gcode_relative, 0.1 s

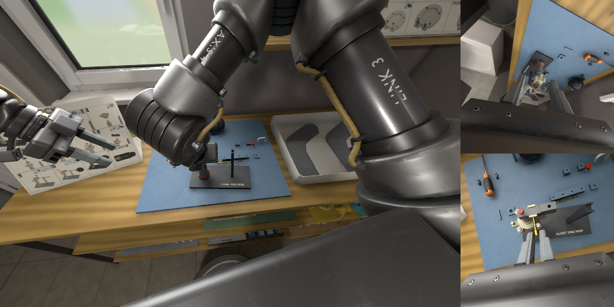R 443 -18 1010, 47 -11 -87, -22 -98 0, 10. L 461 213 1096, 1 -56 -83, 100 0 1, 46. Base. Head -16 50. Camera 125 -21 1399, 62 -18 -76, -28 -96 0

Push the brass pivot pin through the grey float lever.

T1 G91 G1 X1.6 Y-0.5 Z-0.1 A0.0 B0.0 C0.0 S6.7
